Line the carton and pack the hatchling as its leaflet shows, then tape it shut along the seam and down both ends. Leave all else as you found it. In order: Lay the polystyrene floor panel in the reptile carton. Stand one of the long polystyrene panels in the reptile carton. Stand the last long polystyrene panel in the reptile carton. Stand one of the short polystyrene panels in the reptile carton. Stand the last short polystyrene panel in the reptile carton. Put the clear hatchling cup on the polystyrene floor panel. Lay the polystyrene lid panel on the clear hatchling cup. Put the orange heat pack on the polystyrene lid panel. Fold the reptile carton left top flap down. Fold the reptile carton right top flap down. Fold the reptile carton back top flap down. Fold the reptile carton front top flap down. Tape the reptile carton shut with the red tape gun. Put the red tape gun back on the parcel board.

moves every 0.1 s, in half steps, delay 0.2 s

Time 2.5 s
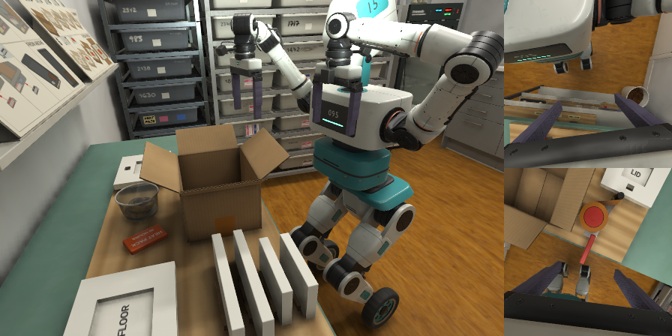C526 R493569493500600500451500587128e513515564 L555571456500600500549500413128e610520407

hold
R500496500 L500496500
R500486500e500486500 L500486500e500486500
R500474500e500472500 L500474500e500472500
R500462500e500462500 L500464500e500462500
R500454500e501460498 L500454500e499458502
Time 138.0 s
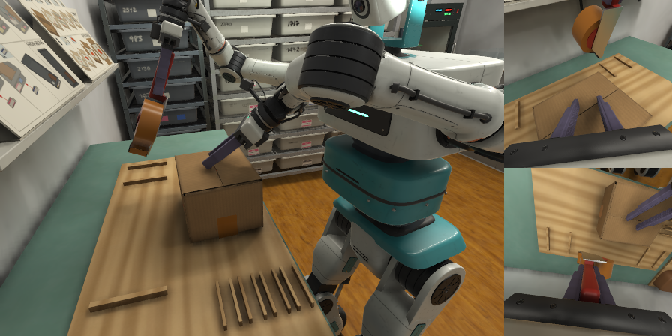C526 R435539449475595480533489406022e483528506 L468580424424563514518500598044e524513343

R537458454494496468500e507424467
R542460447495496466500e510428459
R547462436496496469500e509432450
R554466423496496473500e506444445
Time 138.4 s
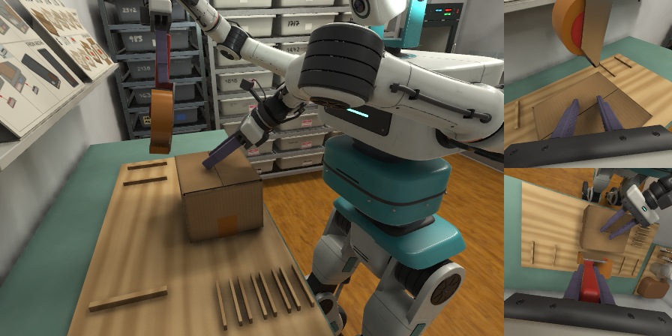C526 R444531439502597476531477408022e484510498 L468580424424563514518500598044e524513343

R555476413500498483500e506452445
R553488408503500492500e508460452
R551496407503500499500e505472453
R550500409502498501500e502478450
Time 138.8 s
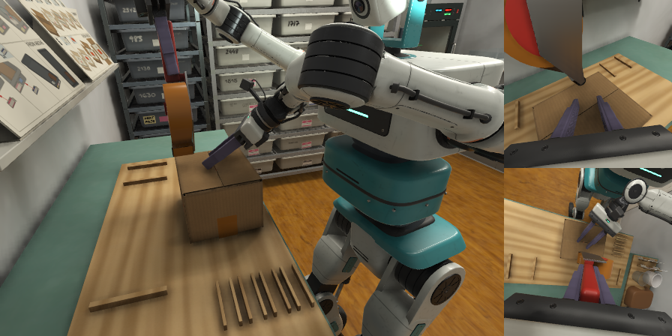C526 R455526421515596477529473408022e486499486 L468580424424563514518500598044e524513343

R550502409504500499500
R549502407504500499500
R549502407504500501500
R550506409504500501500
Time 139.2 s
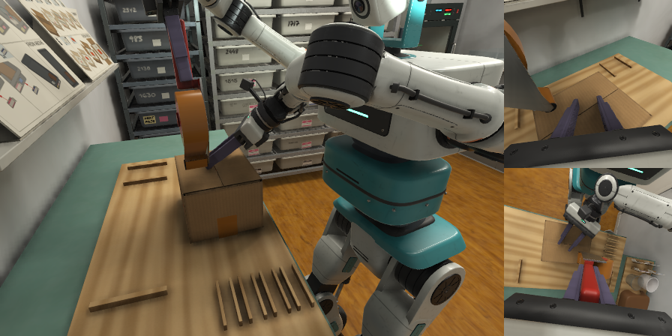C526 R467526400515597481530477407022e486495473 L468580424424563514518500598044e524513343

R551526426504500501500
R549558456502500501500
R543580485502500501500
R535586503504500501500e486518523
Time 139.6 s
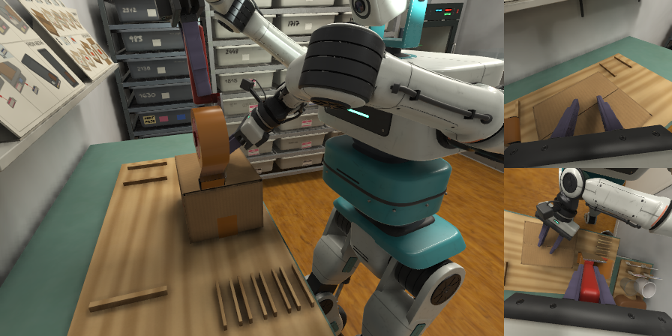C526 R478533384513598484530481406022e487494463 L468580423424563514518500598044e524513343

R523580508506500500500e488516515
R508566507506500500500e487518506
R500544506e491512501
R499520504502500501500
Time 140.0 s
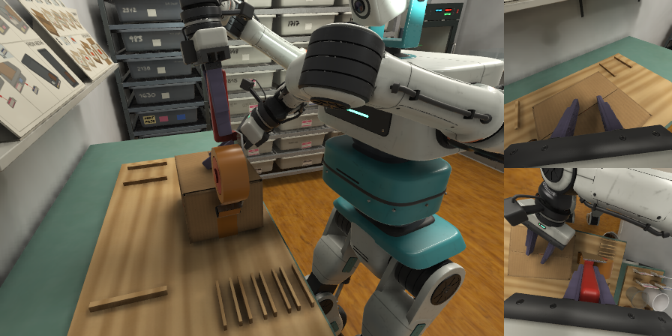C526 R484550385512599489530486406022e484498466 L468580424424563514518500598044e524513343

hold
hold
hold
R497498501499498497500
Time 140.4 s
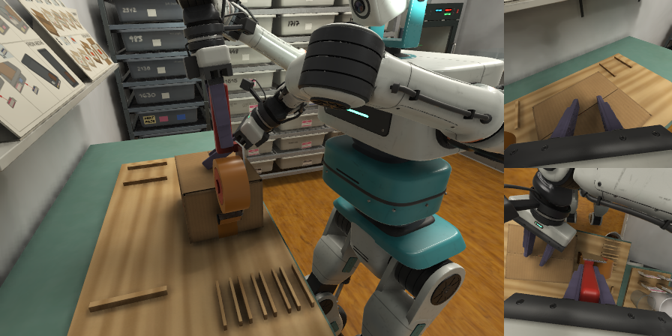C526 R484553385511599490530487405022e484498466 L468580424424563514518500598044e524513343

hold
R498498499498500499500
hold
hold
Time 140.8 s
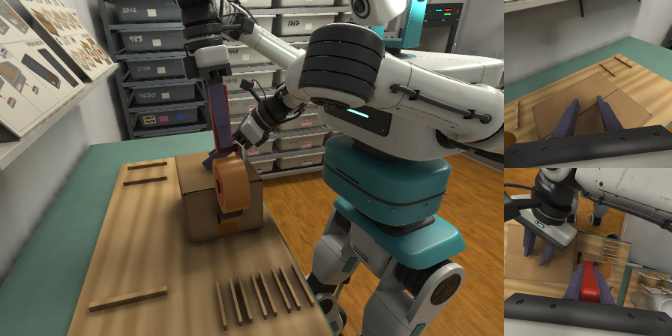C526 R483553385512599490530486406022e484499466 L468580424424563514518500598044e524513343

hold
R492498512
R488498523
R486498527
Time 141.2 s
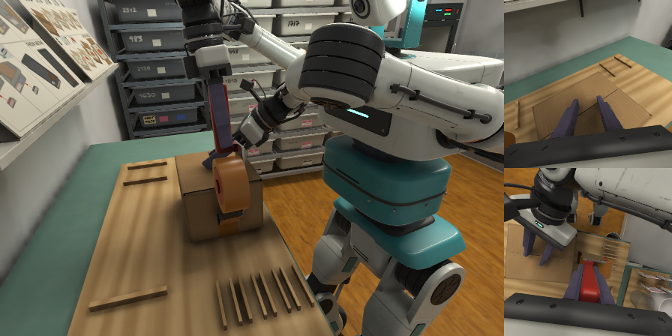C526 R483553386512599490530486406022e484499467 L468580423424563514518500598044e524513343

R490498524
R494498519
R495498513
R497490508
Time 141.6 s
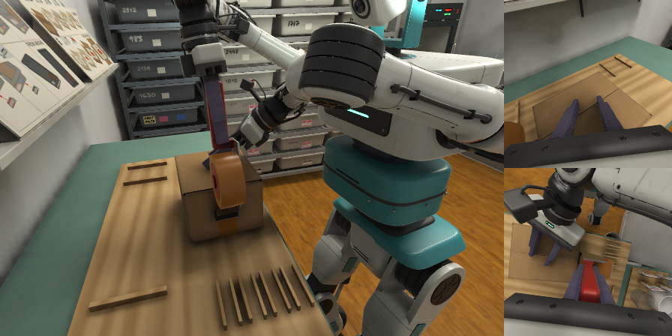C526 R481553390513598486530482406022e483500473 L468580423424563514518500598044e524513343

R498482506
R498472506
R497466508
R497462508
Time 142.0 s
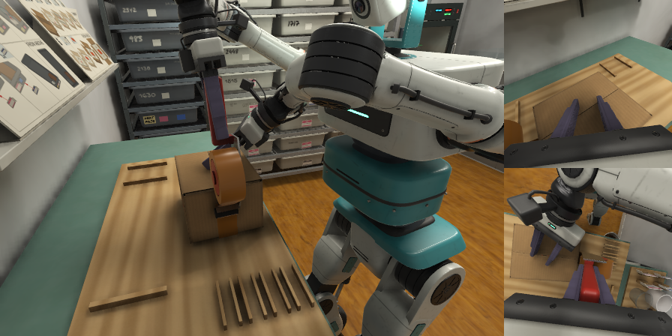C526 R481549390513598486530483406022e484499472 L468580423424563514518500598044e524513343

R496460507
R497460508
R497464508
R497472509506502502500
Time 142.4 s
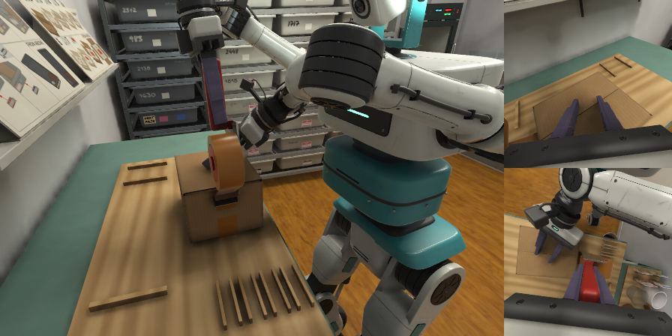C526 R481541390513598486530482406022e485496471 L468580423424563514518500598044e524513343

R495478513504502501500
R493484521502500501500
R492492525
R490498530501500498500
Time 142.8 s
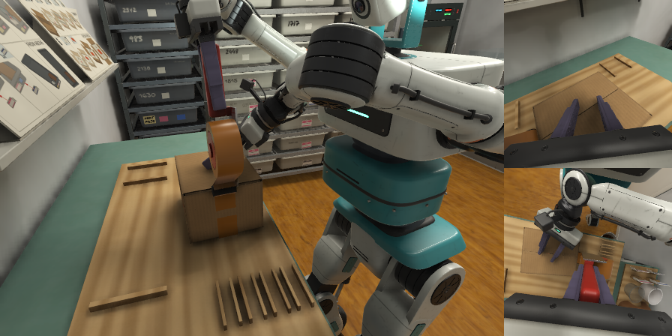C526 R481536392513598485529481406022e486495472 L468580424424563514518500598044e524513343

R486502535501500498500
R487504538503500499500
R488508534
R492510525
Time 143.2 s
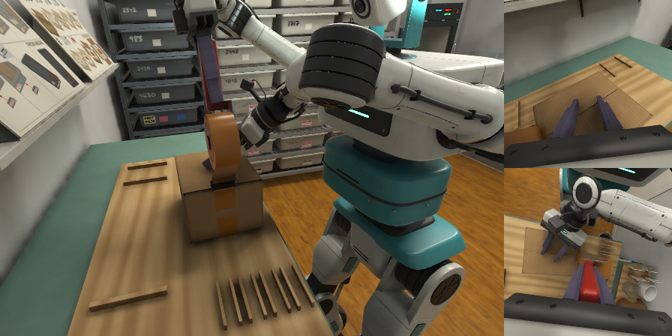C526 R479534397515596478529474408022e486497480 L468580424424563514518500598044e524513343

R494512511510500501500
hold
hold
hold
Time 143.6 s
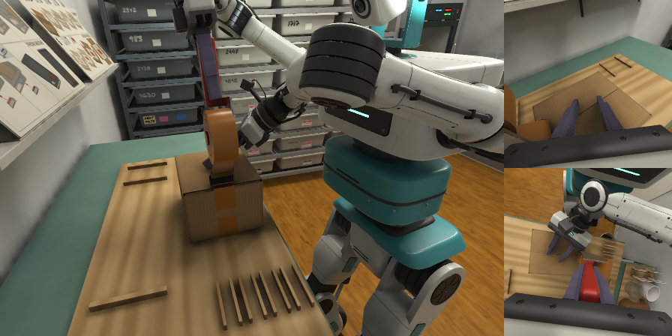C526 R478534400515597481529477407022e486497480 L468580424424563514518500598044e524513343

R496510507502500501500 L504504501499500496486
R493508514500500500500 L513494506499504496500
R488510528497500497500 L538492517499514497500
R486510540491500495500 L567494525499526497500
R482510557489500496500e504526567 L572498525499532496500e511486474
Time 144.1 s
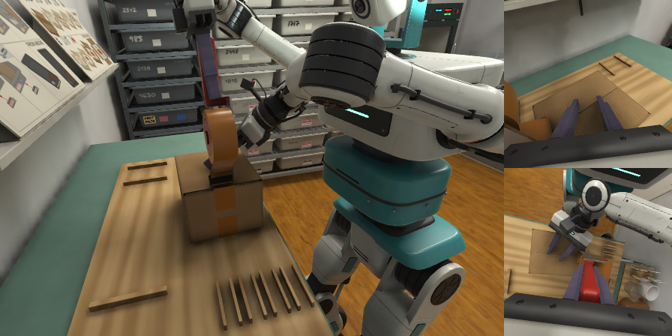C526 R477534402515597479529476407022e486498484 L470579425425564516520500598040e525512343

R476512570489500496500e509530573 L558504522498530495500
R474512576489500494500e511536572 L532514513499518497500
R476514576489500494500e515538568 L509518503
R477514574489500496500 L500514500
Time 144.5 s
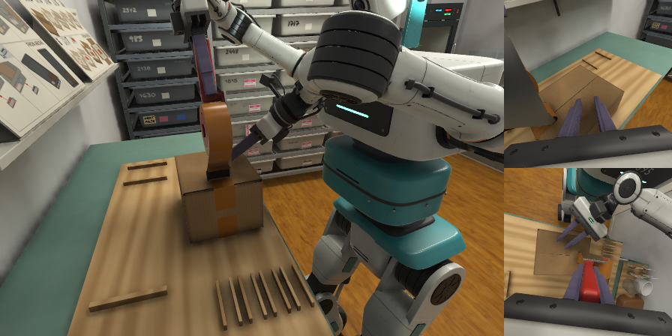C526 R473535414518593468528464411022e488506500 L484579430432566530541500591030e526510338

R476516576489500496500
R474516576489498494500 L501514498498500495500
R474516576491498495500
R474516576491500497500
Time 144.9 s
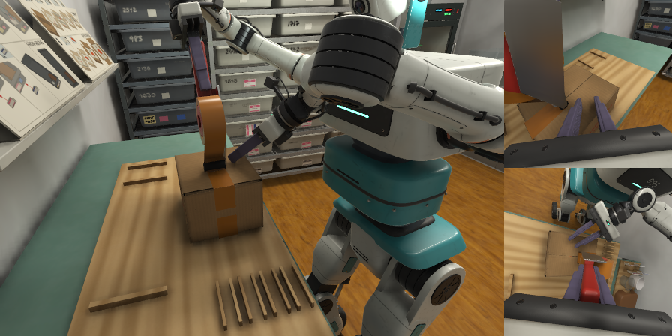C526 R469536431521588457526453416022e492515514 L484580430431565531542500591030e526511338

R474518576491500497500
R475518574491500495500
R475520574491500495500
R475520574491500497500
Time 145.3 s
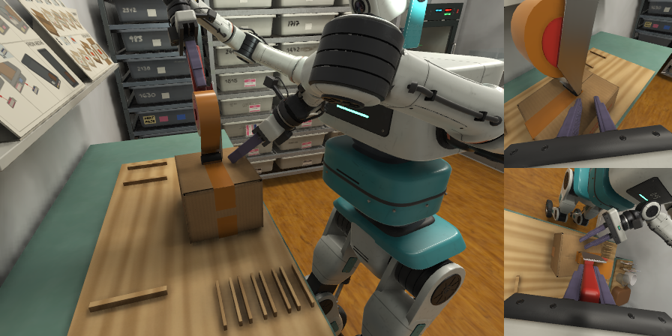C526 R464538447525581447525442422022e497523523 L484580430432566531542500591030e526511338

R475520574491500497500
R475520572491500495500e518510517
R476520570493500496500
R481514555496500499500
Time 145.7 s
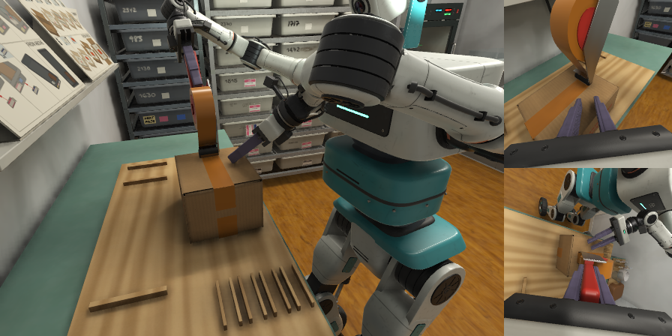C526 R459541462528574438522432430022e502527528 L484580430432566531542500591030e526511338

R488510536500500500500
R490510522503500499500
R492512516503500499500
R495508509498500499500
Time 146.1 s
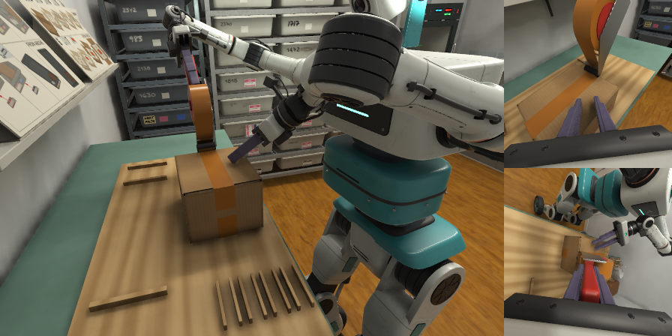C526 R455543473529570434521428433022e502528529 L484580430432566531542500591030e526511338

R497508508496500499500
R500506500492500497500
R500506494492500497500
R500518494490500499500
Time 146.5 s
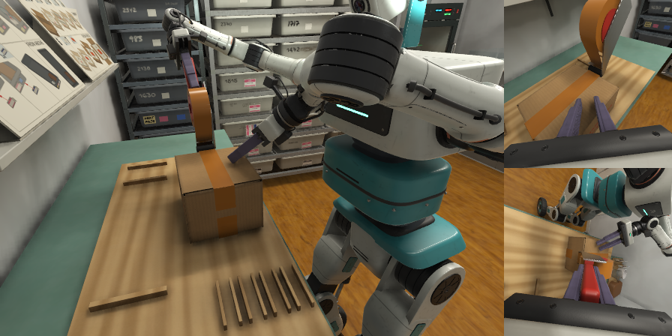C526 R455546475529570435521429433022e503529529 L484580430432566531542500591030e526510338

R499530497486500497500
R500534500487498495500 L501514498499500497500
R501534498487498495500
R499532496
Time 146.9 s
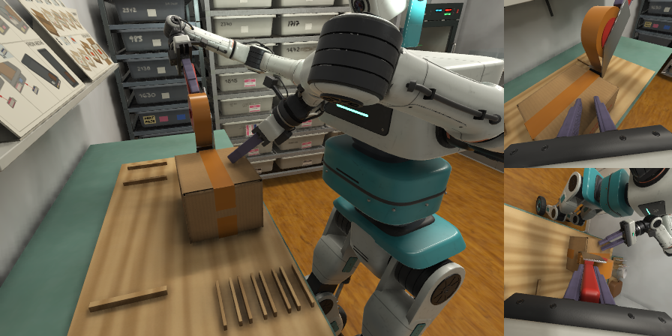C526 R454551476529568433520427434022e504531531 L484580430432566531542500591030e526511338

R502528494488500498500
R502524494
R503516492492498497500
R503502484498498499500
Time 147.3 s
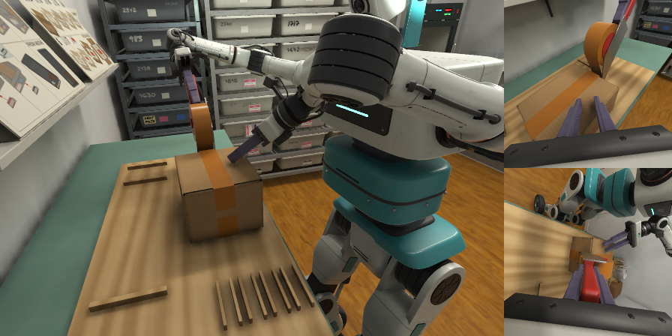C526 R454559477530567432520426436022e506534532 L484580430431566532542500591030e526511338

R506488477504498501500
R507480475506500502500
R507480475508500503500
R505482479506500502500
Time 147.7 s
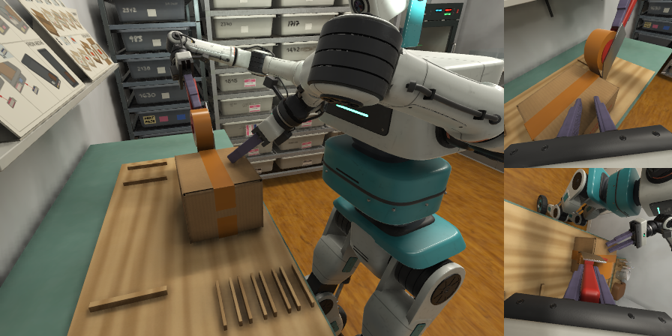C526 R455560475529571436521430432022e506533532 L484580430431566532542500591030e526511338

R505484480504500501500
R504486482500498500500
R503490484498498499500
R504492489
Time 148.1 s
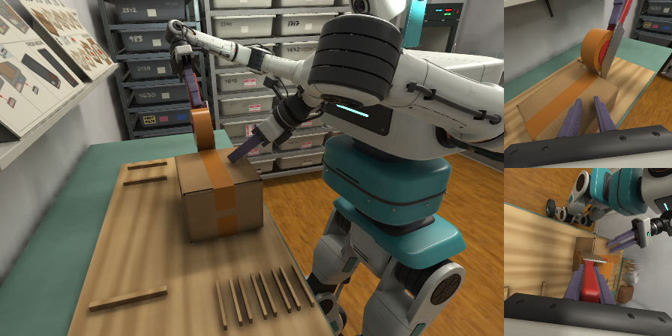C526 R456557471527578443523438425022e504531531 L484580430431566532542500591030e526511338

hold
R503494492492500497500
hold
hold
